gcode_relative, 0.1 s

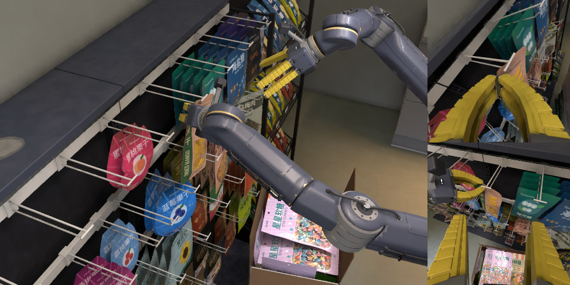R 686 -114 1475, 79 6 -62, 0 -100 -9, 110. L 866 -32 1408, 48 -77 -43, -86 -32 -39, 0. Camera 637 995 2135, 13 -77 -62, -99 -16 -1

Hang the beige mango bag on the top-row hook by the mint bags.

T2 G91 G1 X1.6 Y-0.3 Z-1.1 A0.0 B0.0 C1.0 S0.0
